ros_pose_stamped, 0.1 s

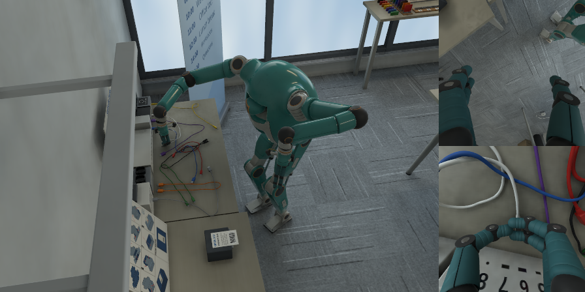R 560 -325 762, 2 -2 -100, 13 99 -2, 0, tips 0 -7 129, 12 3 130, -12 3 130. L 331 422 995, 1 1 -100, -86 -51 -1, 126, tips 0 75 145, 12 -74 147, -12 -74 147. Base. Camera 1191 1276 2312, -39 -62 -69, -82 57 -5
right_pose: {position: {x: 0.5595, y: -0.3255, z: 0.7623}, orientation: {x: 0.063, y: 0.998, z: -0.008, w: 0.011}}
right_gripper: {position: 0.0000}
right_thumb: {thumb_x: 0.0000, thumb_y: -0.0070, thumb_z: 0.1290}
right_index: {index_x: 0.0115, index_y: 0.0029, index_z: 0.1298}
right_middle: {middle_x: -0.0115, middle_y: 0.0030, middle_z: 0.1300}
left_pose: {position: {x: 0.3315, y: 0.4224, z: 0.9951}, orientation: {x: -0.868, y: 0.496, z: -0.003, w: 0.005}}
left_gripper: {position: 0.1261}
left_thumb: {thumb_x: 0.0000, thumb_y: 0.0751, thumb_z: 0.1454}
left_index: {index_x: 0.0115, index_y: -0.0741, index_z: 0.1465}
left_middle: {middle_x: -0.0115, middle_y: -0.0741, middle_z: 0.1465}
base: {forward: 0.0000, left: 0.0000, turn_left: 0.000}

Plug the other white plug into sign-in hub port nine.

right_pose: {position: {x: 0.5595, y: -0.3215, z: 0.7623}, orientation: {x: 0.064, y: 0.998, z: -0.009, w: 0.011}}
right_thumb: {thumb_x: 0.0000, thumb_y: -0.0053, thumb_z: 0.1279}
right_index: {index_x: 0.0115, index_y: 0.0017, index_z: 0.1297}
right_middle: {middle_x: -0.0115, middle_y: 0.0021, middle_z: 0.1297}
left_pose: {position: {x: 0.3314, y: 0.4226, z: 0.9948}, orientation: {x: -0.868, y: 0.496, z: -0.003, w: 0.005}}
base: {forward: 0.0001, left: -0.0001, turn_left: 0.000}
